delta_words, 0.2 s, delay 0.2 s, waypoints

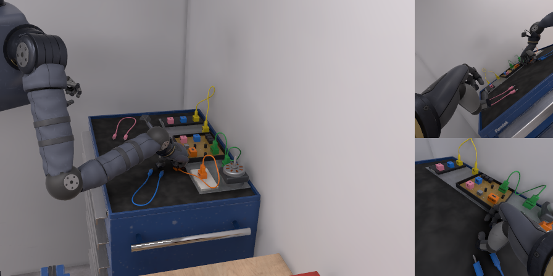R -81 840 1454, -25 91 34, 80 -1 60, 18, tips 17 24 106, 17 70 108, 6 43 74, -10 40 67, -22 39 60. L -433 718 1680, 74 67 -3, -67 74 4, 8, tips 17 -30 106, 18 -64 108, 6 -43 74, -10 -40 66, -21 -39 60. Base. Camera 841, 3 45 89, 100 -6 0

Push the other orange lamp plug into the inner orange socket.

R up 7 tipnear 1 open 1t501500500i500500500m500500500r500500499l501500500 L away 1 open 1t500500500i500500501m500500499r500500500l500500500 B500500500
